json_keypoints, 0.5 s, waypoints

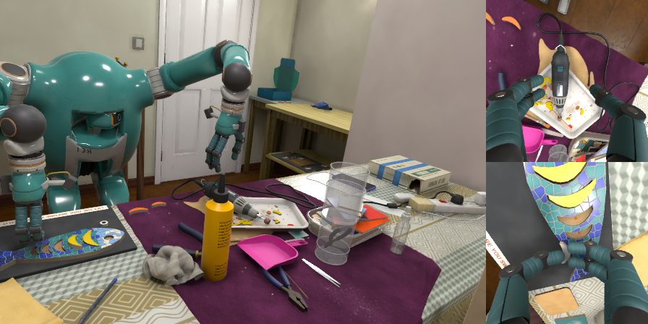R 611 -235 35, 2 0 -100, 97 -23 2, 3, tips 0 -12 129, 12 8 131, -12 8 131. L 590 228 146, -18 8 -98, -33 93 13, 69, tips 0 44 145, 12 -43 147, -12 -42 147. Base. Camera 1338 -272 450, -76 57 -32, 57 82 11
{"right": {"points": [608.8, -235.1, 155.5, 599.7, -232.7, 35.3, 621.9, -237.9, 35.7], "thumb": [0.0, -11.6, 129.4], "index": [11.5, 8.3, 131.1], "middle": [-11.5, 8.3, 131.0]}, "left": {"points": [611.7, 218.5, 263.2, 574.8, 269.3, 151.6, 604.6, 185.9, 139.6], "thumb": [0.0, 43.8, 145.4], "index": [11.5, -42.9, 146.9], "middle": [-11.5, -42.3, 146.7]}, "base": [0.0, 0.0, 0.000]}

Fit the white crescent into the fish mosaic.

{"right": {"points": [626.6, -240.0, 154.7, 624.4, -230.5, 34.7, 632.7, -248.8, 34.8], "thumb": [0.0, -8.5, 127.7], "index": [11.5, 6.1, 129.1], "middle": [-11.5, 5.0, 129.1]}, "left": {"points": [612.3, 218.9, 262.8, 574.7, 269.3, 151.3, 605.2, 186.1, 139.2], "thumb": [0.0, 43.4, 145.3], "index": [11.5, -43.3, 146.9], "middle": [-11.5, -42.7, 146.7]}, "base": [-0.1, -0.1, 0.000]}
